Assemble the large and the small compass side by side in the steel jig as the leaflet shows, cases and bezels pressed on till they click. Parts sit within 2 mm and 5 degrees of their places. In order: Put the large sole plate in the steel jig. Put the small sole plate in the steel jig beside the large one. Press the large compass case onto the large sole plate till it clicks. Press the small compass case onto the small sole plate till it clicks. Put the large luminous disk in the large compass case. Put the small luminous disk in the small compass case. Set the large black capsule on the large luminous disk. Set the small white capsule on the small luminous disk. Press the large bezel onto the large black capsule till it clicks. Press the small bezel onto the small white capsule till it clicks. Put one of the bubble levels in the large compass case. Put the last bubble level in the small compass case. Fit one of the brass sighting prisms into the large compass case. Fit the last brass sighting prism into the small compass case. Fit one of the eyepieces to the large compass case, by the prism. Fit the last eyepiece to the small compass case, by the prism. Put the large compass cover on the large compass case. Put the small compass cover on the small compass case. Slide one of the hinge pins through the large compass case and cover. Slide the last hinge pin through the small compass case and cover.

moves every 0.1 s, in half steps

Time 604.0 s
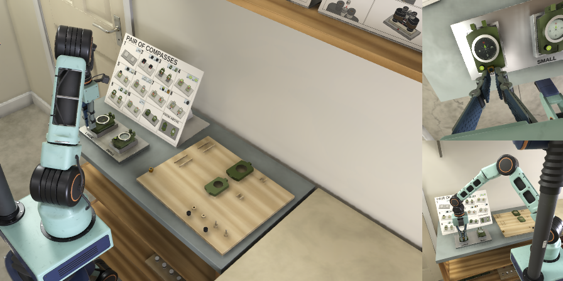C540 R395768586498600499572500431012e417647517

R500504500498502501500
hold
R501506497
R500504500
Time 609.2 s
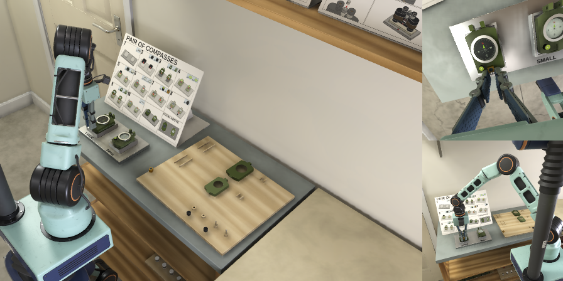C540 R395768585498600499571501430012e417647516

R499506492498496501500
R497506493498504501500
R496506495497508499500
hold
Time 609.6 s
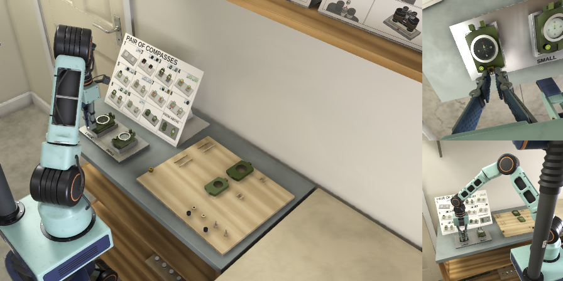C540 R395768585498600500570501429012e417646516

R494506496496498501500
R495506498496492501500
hold
R494504500500500500500
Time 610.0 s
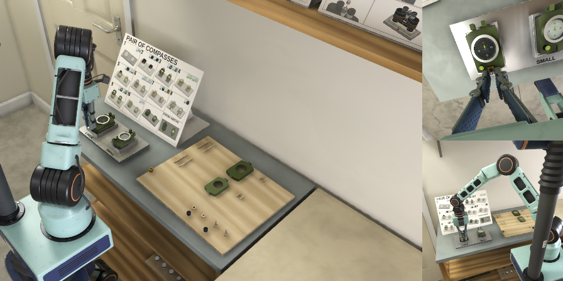C540 R395768585498600499572500431012e417647517

R494506500501506502500
R494506502499506503500
R498504501498500501500
R499504503498494501500
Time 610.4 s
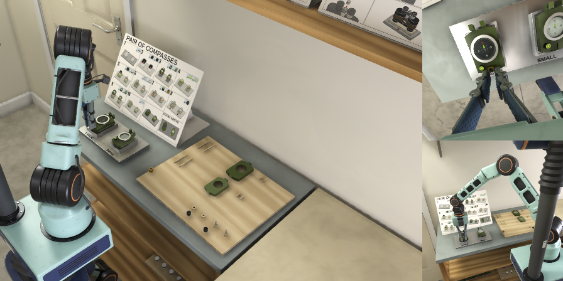C540 R395768586498600498570500429012e417647517

R501504502500492500500
R503506501500498500500
R504504500500506500500
R505504502500508500500
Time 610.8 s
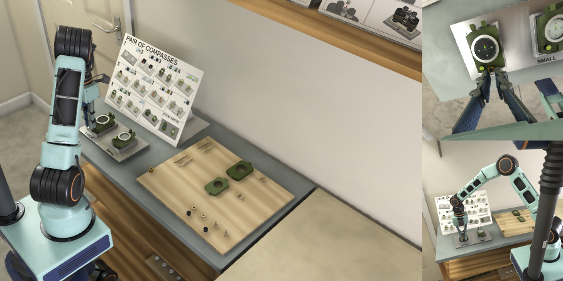C540 R395768586498600498571500430012e417647517

R506504500500502500500
R506506498500494500500
R505504496500492500500
hold
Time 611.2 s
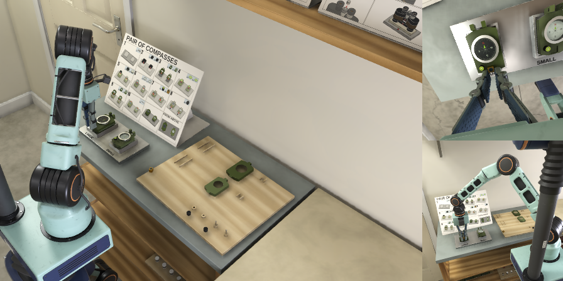C540 R396768586497600499573501431012e418647517

R503504497499504498500
R500506496499508498500
hold
R500504496498498501500
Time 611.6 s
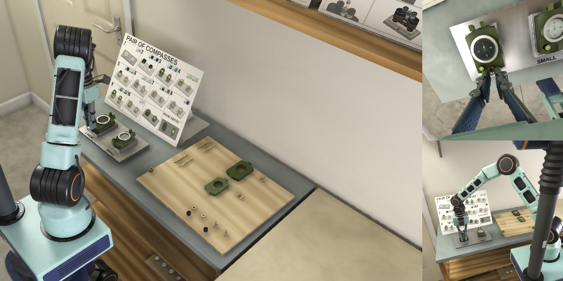C540 R396768586498600500571501429012e417647516

R500504494498494501500
hold
R499506496497502499500
R499506496497506499500
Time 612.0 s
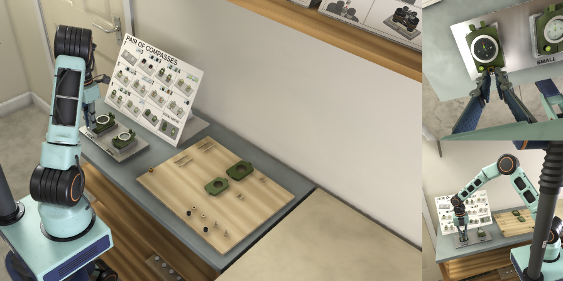C540 R395768586498600499572501430012e417647516

R499506496498506501500
R499506496498500501500
R499506496498496501500
hold
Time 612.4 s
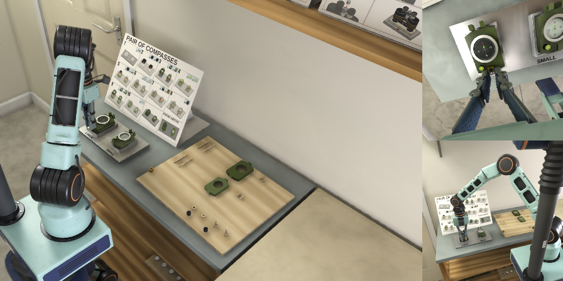C540 R395768585498600499571501430012e417647516

hold
R499506496497498499500
R499504498
R499504498497500499500
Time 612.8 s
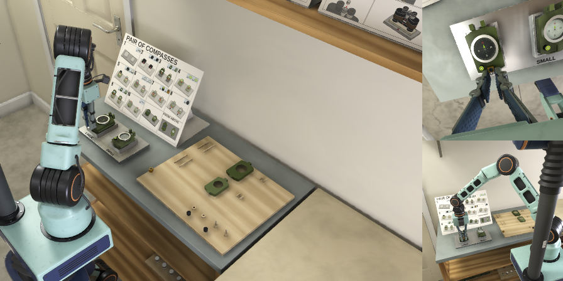C540 R395768585498600499572500431012e417647517

R499504498497500499500
hold
hold
hold
R500500500500500500500
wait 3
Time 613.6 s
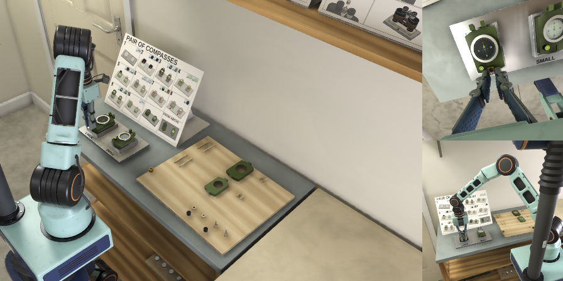C540 R395767585499600498572499431012e417647517

R500500500500500500510
R500500500500500500507
hold
hold
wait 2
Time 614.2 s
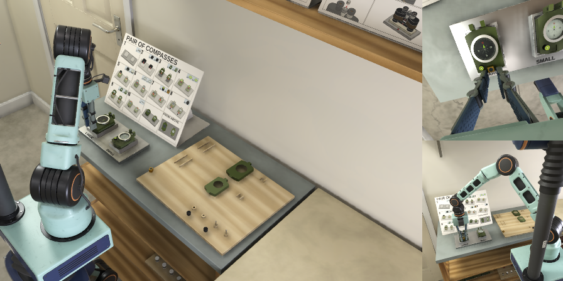C540 R395767585499600498572499431020e417647517

R500490500
R504480494497502499516
R521472481499512498500
R540472465500522500500
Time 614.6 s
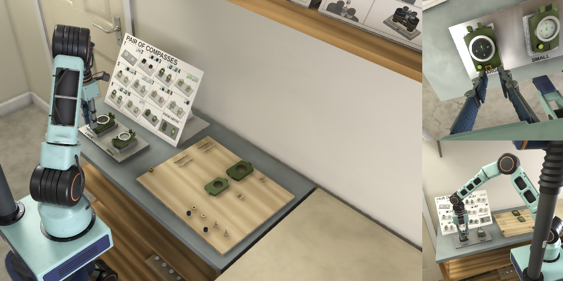C540 R397764584500600498569498428032e417645514

R557482453500530500500
R565494446500534500500
R566500443500536500500
R570500442500538500500
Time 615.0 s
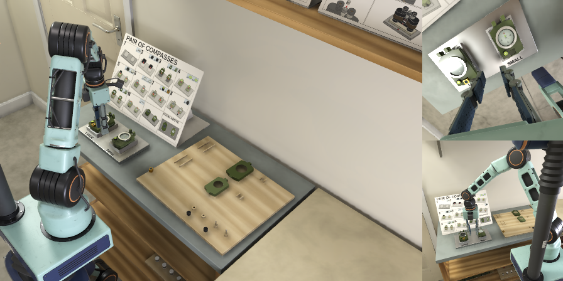C540 R411761573499600499549499413036e420638503

R568500442500538500500
R566500443499538498500
R568500442499536498500
R568500442499536498500
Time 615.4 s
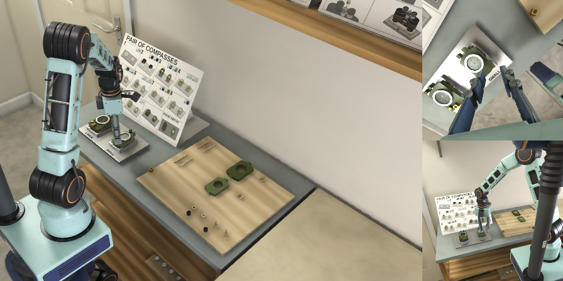C540 R426761560499600499522500402036e421633494

R569500444499536498500
R568500442497538499500
R568498442497538499500
R567500445499536498500
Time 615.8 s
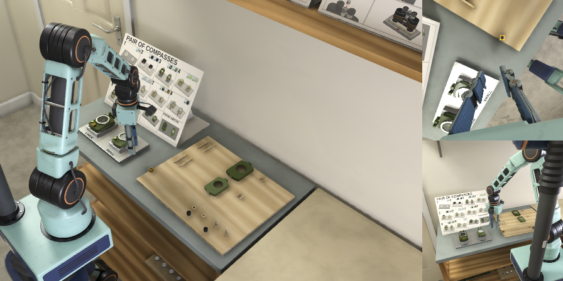C540 R442761548499600499493499400036e423631487

R560508450499532498500
R550518457499528498500
R529528476500516500500
R511534489500506500500
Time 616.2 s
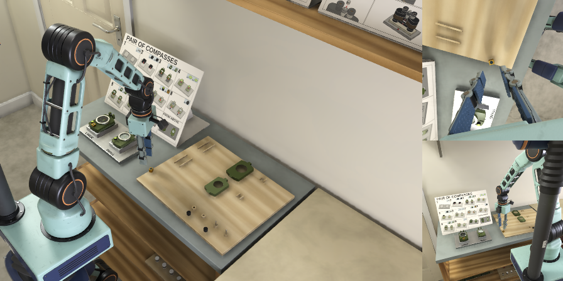C540 R453765539499600500473500404036e425631485

R503528497
R500516500
R500506500
R500502500
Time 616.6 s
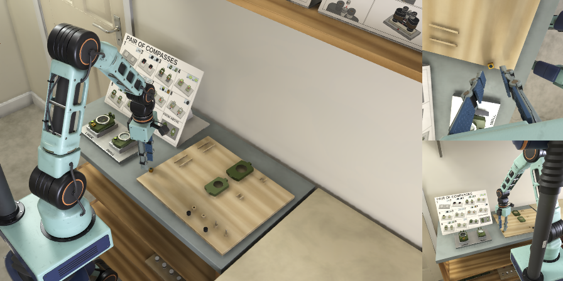C540 R453769539500600500473499404036e427632488

hold
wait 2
R500510500498498501486
R500520500
R500526500
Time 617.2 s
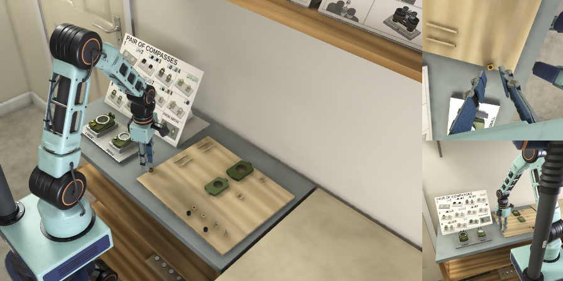C540 R453771539500600499474498404025e428633490

R500526500
R500520500
R500512500
hold
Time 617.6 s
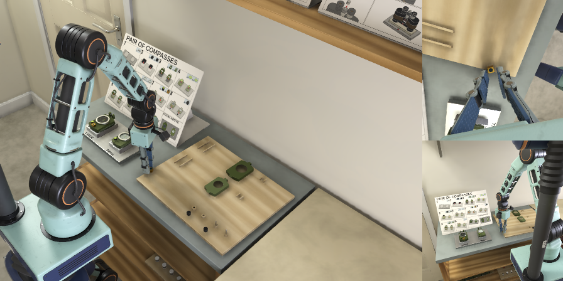C540 R453776539500600499474499404022e430634493

hold
R500500500500500500487
hold
hold
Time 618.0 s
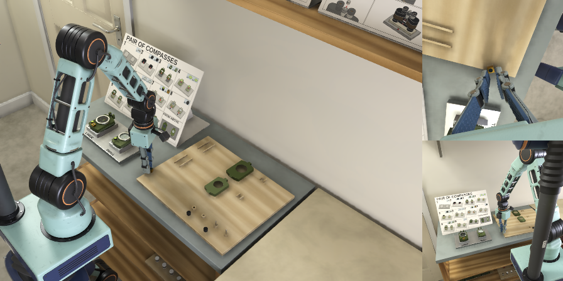C540 R453776538500600499474499404013e430635493

hold
hold
hold
R500500500500500500495
R500500500500500500504
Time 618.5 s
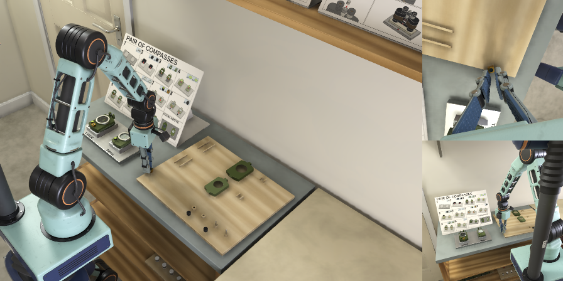C540 R453776538500600499474499404012e430635493

hold
hold
hold
hold
R500488500
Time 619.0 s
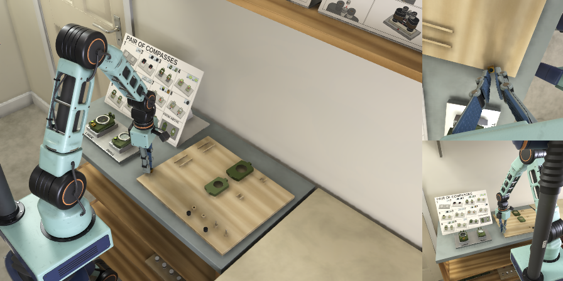C540 R453776538499600498474498404012e430635493

R500472500
R498450501
R497432503500498500500
R488434509500488500500
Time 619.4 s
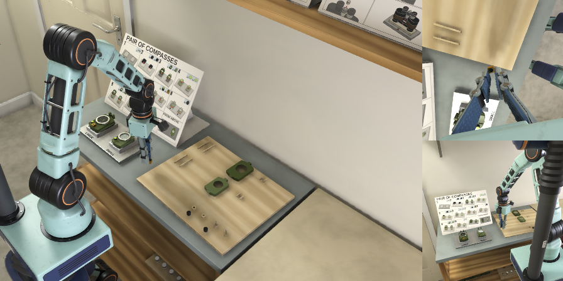C540 R452763539500600499475499403012e425631486

R479448517498478501500
R469470527498470501500
R465492531500466500500
R463500531500464500500
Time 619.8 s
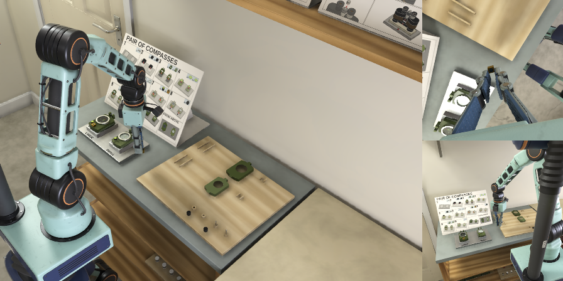C540 R445758544500600498499498400012e422629483

R463500531500464500500
R463500531501464502500
R460502530501464502500
R462502529501464502500
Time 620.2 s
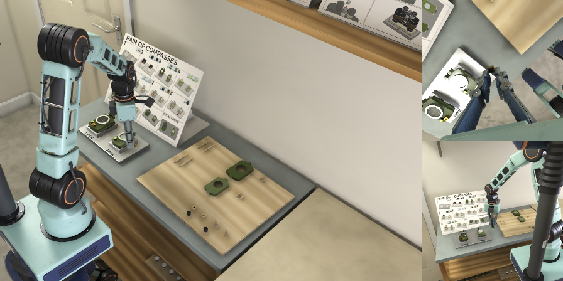C540 R437758551500600498526499404012e421630486

R463500531500464500500
R461500532500464500500
R463500531501464502500
R463500531501464502500
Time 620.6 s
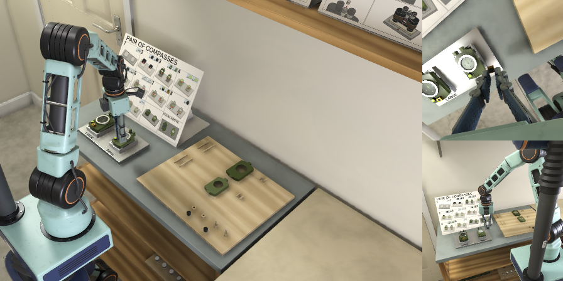C540 R428758558500600498552499415012e421632490

R464502529500464500500
R465504526500468500500
R471508524501472502500
R480520516501480502500e512512521
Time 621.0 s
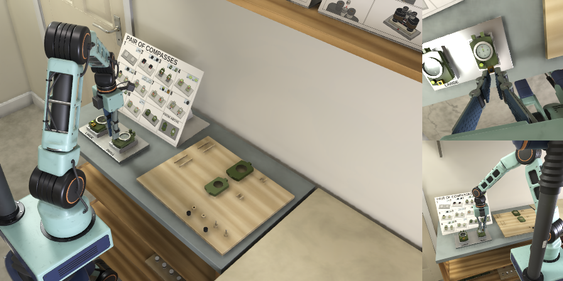C540 R421760563500600498571499429012e421634495

R490530508502490499500
R497526503
R498516501
hold
